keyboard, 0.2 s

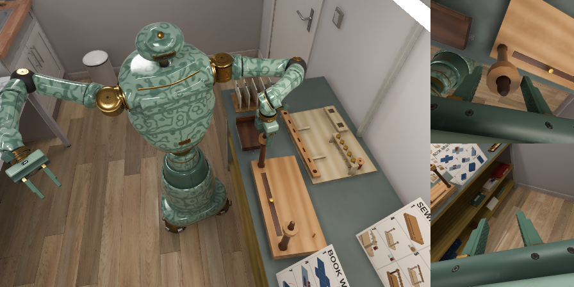R -562 780 447, 63 53 -56, -67 0 -74, 46. L 164 922 750, 0 100 -2, 29 -2 -96, 64. Base. Camera 1173, -3 79 62, 100 4 0

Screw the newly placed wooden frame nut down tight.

L> q23
